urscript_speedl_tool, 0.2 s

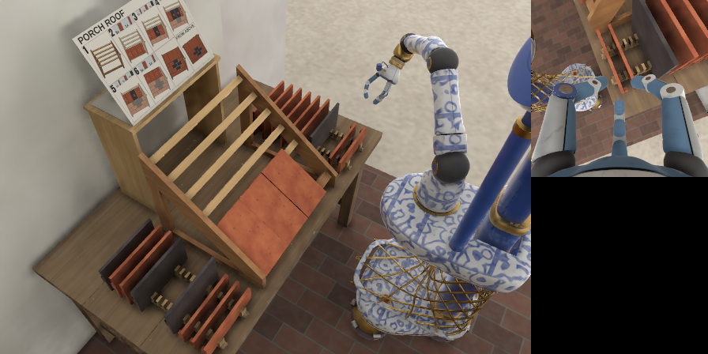R 420 1247 1419, -51 74 -45, -17 42 89, 39, tips 0 -28 147, 24 14 146, -24 14 146. Base. Camera 2173, -1 78 63, 100 1 0

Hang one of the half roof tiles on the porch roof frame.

speedl(in_tool([0.002, -0.007, 0.014, -0.02, -0.06, -0.07]), a=5)
rq_move(183)
set_thumb([0.000, 0.000, 0.000])
set_index([0.000, 0.000, 0.000])
set_middle([0.000, 0.000, 0.000])
set_base([0.000, 0.000, 0.00])
